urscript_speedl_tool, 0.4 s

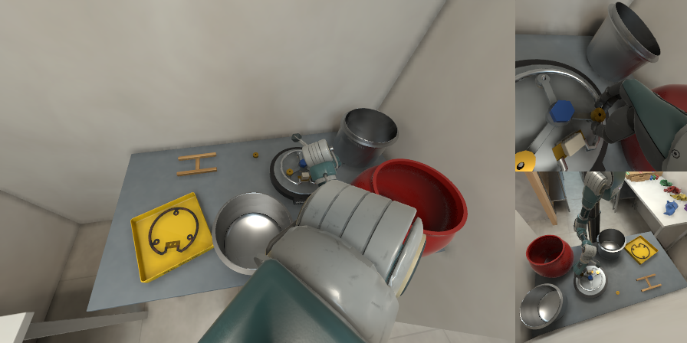R 248 631 431, 0 100 0, 79 0 61, 24, tips 14 28 124, 24 67 126, 6 66 125, -11 43 56, -22 42 51. Base. Head -48 56. Camera 734, 0 83 56, 100 0 0

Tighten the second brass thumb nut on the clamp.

speedl(in_tool([-0.004, 0.003, 0.002, -0.01, 0.00, -1.96]), a=5)
rq_move(163)
set_thumb([0.000, -0.012, 0.003])
set_index([0.000, 0.010, 0.000])
set_middle([0.000, 0.014, 0.000])
set_ring([0.001, -0.005, 0.017])
set_little([0.000, -0.004, 0.012])
set_base([0.000, 0.000, 0.002])
set_head([0.00, 0.00])
